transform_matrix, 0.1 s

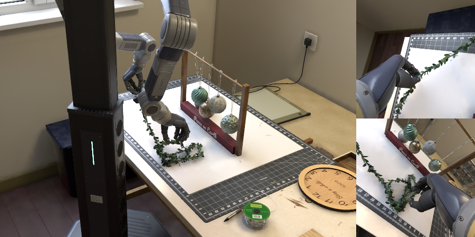R -17 -249 171, 4 -2 -100, 82 -58 4, 26, tips 15 26 124, 21 67 125, 4 67 125, -13 68 122, -27 70 109. L 315 -19 176, 0 -31 -95, 0 -95 31, 0, tips 15 -41 124, 22 -52 126, 6 -52 126, -12 -47 122, -28 -49 109. Camera -1387 -538 1088, 84 17 -51, 21 -98 3
right matrix: 0.576 0.816 0.035 -0.017 0.817 -0.576 -0.023 -0.249 0.002 0.042 -0.999 0.171; gripper: 0.026; thumb: 0.015 0.026 0.124; index: 0.021 0.067 0.125; middle: 0.004 0.067 0.125; ring: -0.013 0.068 0.122; little: -0.027 0.070 0.109
left matrix: 1.000 0.000 -0.001 0.315 0.000 -0.952 -0.305 -0.019 -0.001 0.305 -0.952 0.176; gripper: 0.000; thumb: 0.015 -0.041 0.124; index: 0.022 -0.052 0.126; middle: 0.006 -0.052 0.126; ring: -0.012 -0.047 0.122; little: -0.028 -0.049 0.109

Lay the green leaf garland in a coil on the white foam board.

right matrix: 0.573 0.819 0.034 -0.017 0.819 -0.573 -0.021 -0.249 0.002 0.040 -0.999 0.171; middle: 0.004 0.068 0.125; ring: -0.013 0.067 0.122
left thumb: 0.021 -0.080 0.101; index: 0.019 -0.028 0.114; middle: 0.005 -0.040 0.119
